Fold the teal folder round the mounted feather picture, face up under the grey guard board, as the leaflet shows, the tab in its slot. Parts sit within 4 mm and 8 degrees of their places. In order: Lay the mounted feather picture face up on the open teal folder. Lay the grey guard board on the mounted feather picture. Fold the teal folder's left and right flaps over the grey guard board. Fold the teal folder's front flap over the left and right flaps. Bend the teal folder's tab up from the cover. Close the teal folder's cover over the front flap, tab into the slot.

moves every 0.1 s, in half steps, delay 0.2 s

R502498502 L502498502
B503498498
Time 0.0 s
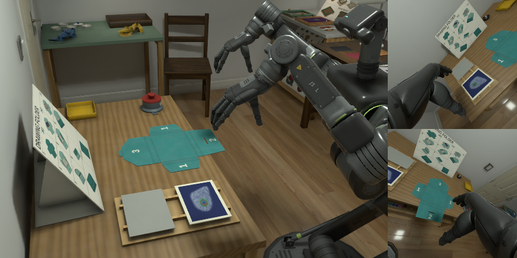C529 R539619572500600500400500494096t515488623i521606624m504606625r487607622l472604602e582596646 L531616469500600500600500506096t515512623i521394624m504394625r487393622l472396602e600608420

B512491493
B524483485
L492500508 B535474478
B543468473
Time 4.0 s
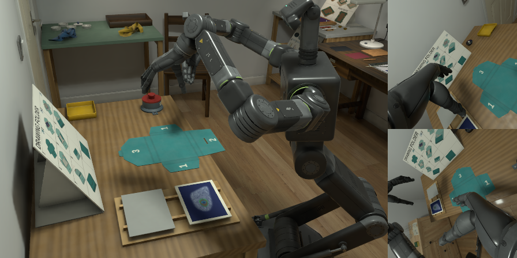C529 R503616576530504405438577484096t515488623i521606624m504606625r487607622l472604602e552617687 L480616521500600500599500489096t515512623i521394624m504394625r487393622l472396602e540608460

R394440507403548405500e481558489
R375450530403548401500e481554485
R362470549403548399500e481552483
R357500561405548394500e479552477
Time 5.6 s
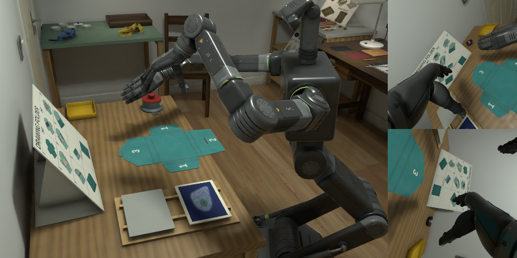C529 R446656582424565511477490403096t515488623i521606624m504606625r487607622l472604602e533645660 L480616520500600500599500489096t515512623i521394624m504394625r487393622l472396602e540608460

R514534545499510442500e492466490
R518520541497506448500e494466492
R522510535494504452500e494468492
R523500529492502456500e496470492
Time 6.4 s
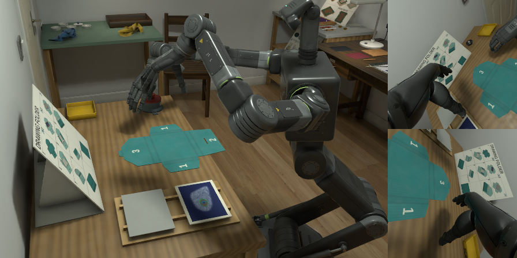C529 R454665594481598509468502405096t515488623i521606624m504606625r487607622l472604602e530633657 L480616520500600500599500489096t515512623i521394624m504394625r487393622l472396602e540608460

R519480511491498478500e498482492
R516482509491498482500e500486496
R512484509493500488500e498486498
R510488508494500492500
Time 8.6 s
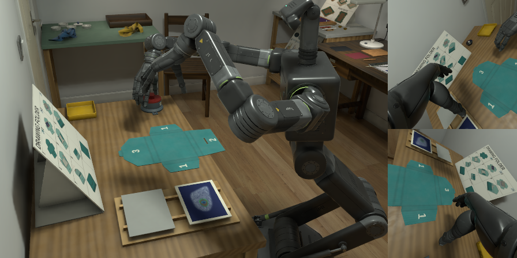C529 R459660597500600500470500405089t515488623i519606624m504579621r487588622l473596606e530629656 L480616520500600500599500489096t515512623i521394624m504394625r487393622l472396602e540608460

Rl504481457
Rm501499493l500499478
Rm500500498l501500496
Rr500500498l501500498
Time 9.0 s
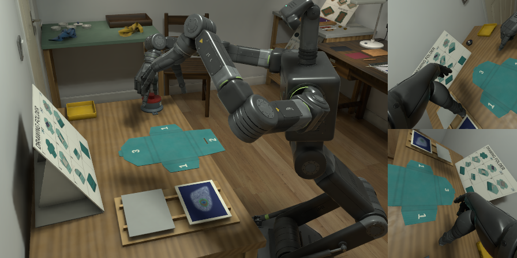C529 R459660597500600500470500405072t515488623i515605624m506544576r490540568l478538563e530629656 L480616520500600500599500489096t515512623i521394624m504394625r487393622l472396602e540608460

Lt500501500i500499500
Lt500506498i500493497m500496498r500499499
Lt500514493i500484491m500489494r500492496l500496497
Lt502520487i500479485m500481487r500484490l499489492
Lt502519486i500483487m500481486r500482488l499485488
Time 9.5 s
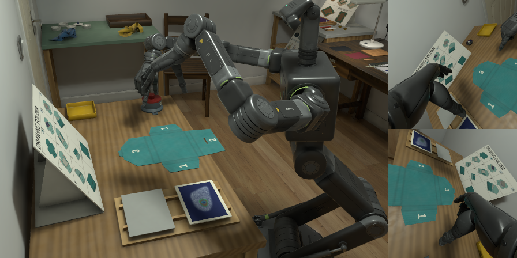C529 R459660597500600500470500405072t515488623i515605624m506544575r491540566l479539560e530629656 L480616520500600500599500489096t515518621i521389622m504390623r487391620l472395602e540608460

Lt499511491i500489490r500488491l498485486
Li500494494m500493494r500493494
Lt499501498r500494495
Lt499500499m500499499l499497496
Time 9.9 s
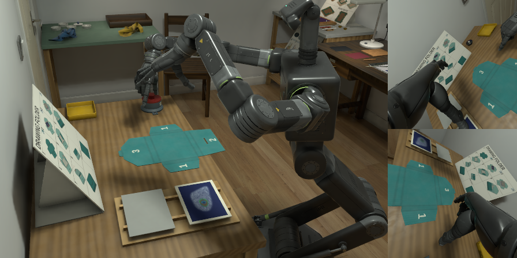C529 R459660597500600500470500405072t515488623i515605624m506544575r491540566l479539560e530629656 L480616520500600500599500489096t515536608i521371608m504371609r487373608l471381590e540608460

Lt500500499
R504520502t500505502i500489502 L513514487500496500500t500496504i500505504m500505504r500504503l500498498
R502558502t500511502i500483500 L530544461500490500500t500495504i500504503m500502501r500505504
R502594502t500511501i500484497 L545572436500486500500t500498502i500502502m500502502r500503502l500499499
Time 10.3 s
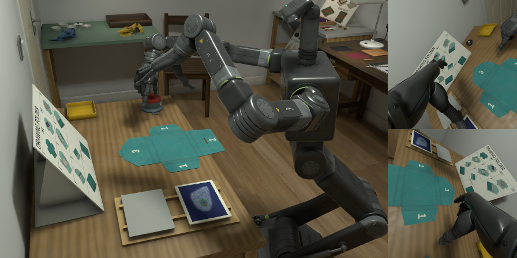C529 R459661597500600500470500405070t515489623i515603624m506544575r491540566l479539560e530629656 L481617520500600500599500489096t515535608i521371608m504371609r487370605l471380589e540609459

R504608500t500511500i500488490 L548582426502484502500t500498501i500501501m500501500r500502501
R504588502t500509496i501489484e504542504 L550586423502482502500t500491505i500506503m500504502
R504548502t500510490i501490487 L551584427500482500500t500499501i500501501m500500501
Rt500512483i501490492 L551584429500482500500t500494503i500504502m500501501
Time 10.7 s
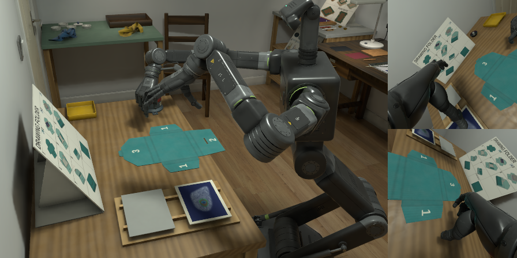C529 R460678597500600500470500405047t515502624i515583618m506544575r491540566l479539560e531637658 L488630508499600501600501498096t515532611i521374610m504373610r487374608l471379588e549616450

Rt500510486i501492498 L549586430500482500500t500504498i500498500m500500501
Rt501511491i501496500 L549588430502482500500t500499501i500501501
Rt500505499i500499500 L549588430502484500500t500495503i500503502m500502501
Rt500507498i501492497m500500498r500500499l500500498 L547588432500484500500t500503498i500499499m500500501
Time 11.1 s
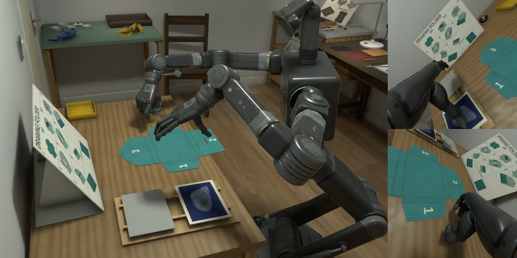C529 R460681597500600500470500405025t516517608i517571608m506544575r491540566l479539560e531639658 L498649492499600501599501512096t515529613i521376612m504374612r487374608l471379588e572627438

Rt500503499i500499500m500499500r499500500l500500499 L547590432500482500500
Rm500499500 L543594438500482500500m500499500e598516491
Rt501501500i500502501m500500501r500500501 L539598444500482502500e584514500
Rt501504499i501495498m500501498r500500499l500501499 L530580461500486502500
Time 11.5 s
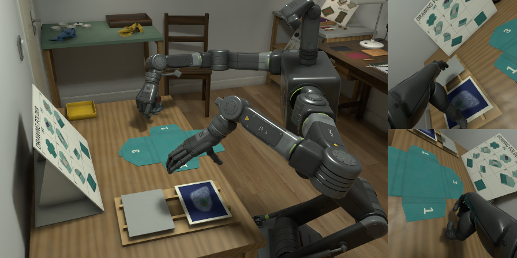C529 R460681597500600500470500405018t516523606i517568607m506543574r490540565l479539559e531640658 L506667479499600502597501523096t515531611i521375611m504374613r487374608l471379588e593631435

Rt501501500i500501500m500501500r500500501l500500501 L517544479
Ri499502501l500500501
Ri499503501r500500501
L502498502
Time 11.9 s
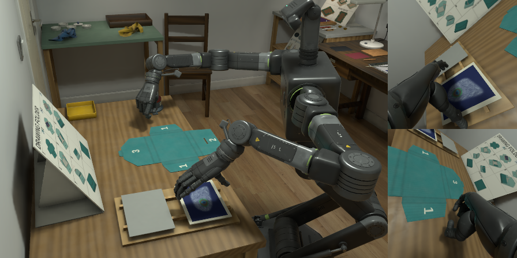C529 R460681597500600500470500405016t517525606i517569607m506544574r490540566l479539560e531640658 L510677474498600502596502529096t515531611i521375611m504374613r487374608l471379588e601632435

L502502502
L502528502
L502552502
L502558502
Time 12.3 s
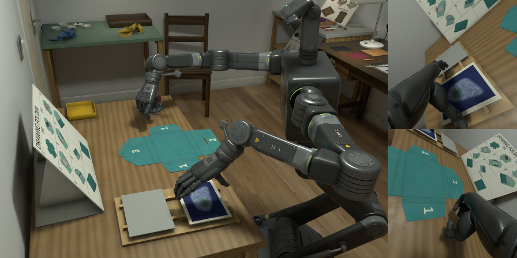C529 R460681597500600500470500405017t517524606i517569608m506544574r490540566l478539560e531640658 L510679474498600502596502529096t515531611i521375611m504374613r487374608l471379588e601632435

L502544502
L502522502
hold
hold
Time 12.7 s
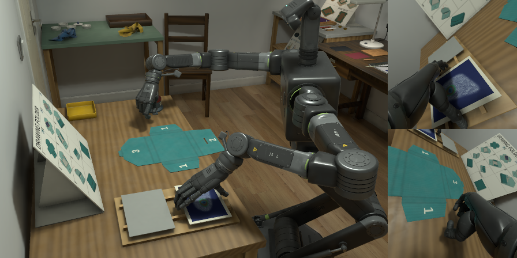C529 R460681597500600500470500405017t517524606i517569608m506544574r490540566l478539560e531640658 L510689474498600502596501529096t515531611i521375611m504374613r487374608l471379588e600631435

Lt500498502i500502502m500504502r500502502l501503503
Lt500492505i500508506m500509506r500507506l501508508
Lt500489508i500512509m500512509r500511509l501511510
Lt500490506i500513508m500511508r500512508l501511509
Lt500498502i500501500m500498498r500505503l500502502
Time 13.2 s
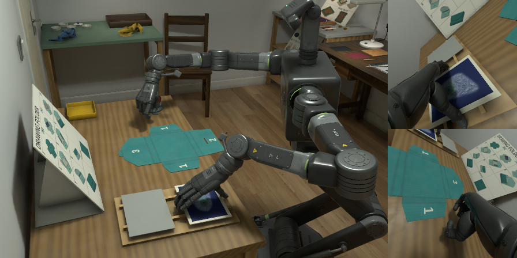C529 R460681597500600500470500405017t517524606i517569608m506544574r490540566l478539560e531640658 L510689474498600502596501529096t515527614i521380615m504380617r487378612l471384593e600631435

Lt500501498m500497496
hold
Lt500496501i500504502m500503502r500501500l500502502
Ll500504503
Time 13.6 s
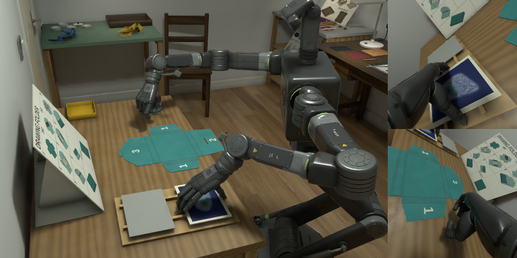C529 R460681597500600500470500405017t517524606i517569608m506544574r490540566l478539560e531640658 L510689474498600502596502529096t515526615i521382617m504381617r487384616l471388597e600631435

hold
Lt500499500i500504502m500502501
Lr500502501
Lt499500500
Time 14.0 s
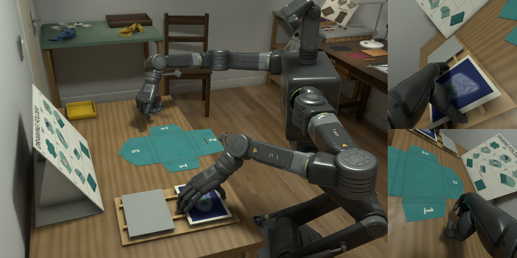C529 R460681597500600500470500405017t517524606i517569608m506544574r490540566l478539560e531640658 L510689474498600502596502529096t516523617i521383617m504384619r487384616l471392600e600631435

hold
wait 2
L502482502
L500466508
L492446536
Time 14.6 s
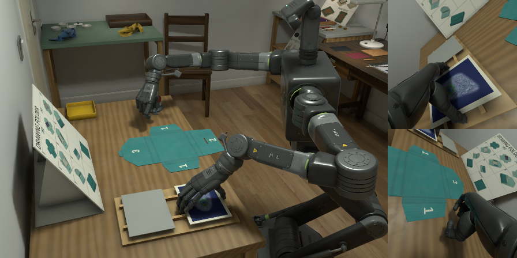C529 R460681597500600500470500405017t517524606i517569608m506544574r490540566l478539560e531640658 L510688474498600502596501529096t515524616i521384618m504384620r487384616l471392600e600631435

L481440571
L471446600
L467462612
L466476618t498500500r500503501
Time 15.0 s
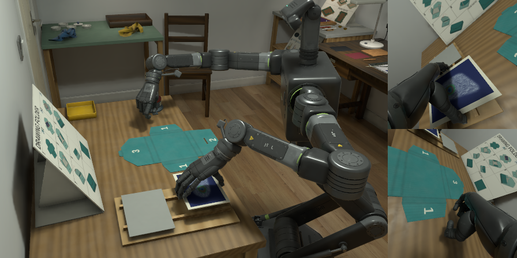C529 R460681597500600500470500405017t517524606i517569608m506544574r490540566l478539560e531640658 L507678484498600502596502529096t515524616i521384618m504384620r487384616l471392600e589631435

L466482620e352490539
L466488620e354488553
L466490620e361486565
L466496622e366488581
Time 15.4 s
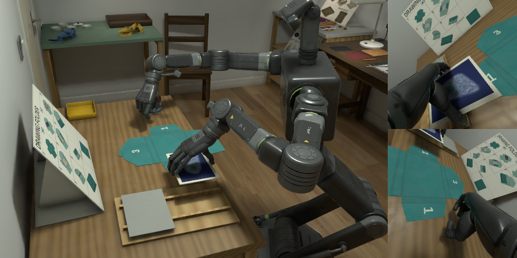C529 R460681597500600500470500405017t517524606i517569608m506544574r490540566l478539560e531640658 L500675507498600502596502529096t515524616i521384618m504384620r487385617l471392600e561629442

R502498502 L466498620
L466502620
L466506620502498500500
L466512620e411502606
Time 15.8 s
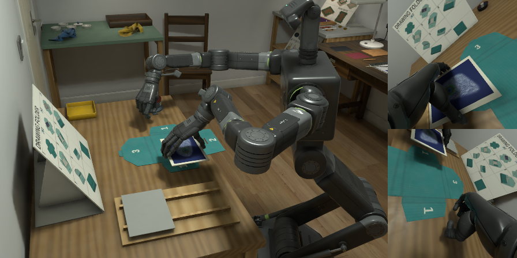C529 R460681597500600500470500405017t517524606i517569608m506544574r490540566l478539560e531639658 L493675529498600502596501529096t515524616i521384618m504384620r487385617l471392600e537628459

L468516618
L469532610
L473544597t500499500i500502501
L485536561
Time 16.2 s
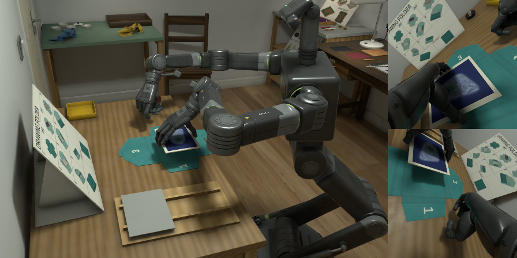C529 R460681597500600500470500405017t517524606i517569608m506544574r490540566l478539560e531639658 L486678552498600502595501530096t515524616i521384618m504384620r487385617l471392600e521629480

hold
hold
hold
hold
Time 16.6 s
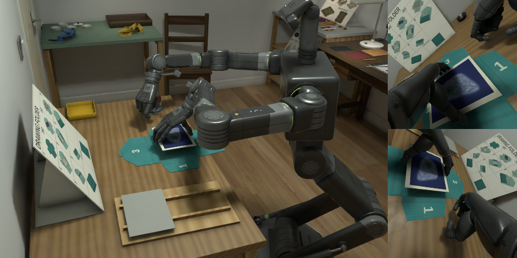C529 R460681597500600500470500405017t517524606i517569608m506544574r490540566l478539560e531639658 L484683560498600502595501530096t516524616i521384618m504384620r487385617l471392600e518632487

hold
hold
L500498498
hold
hold
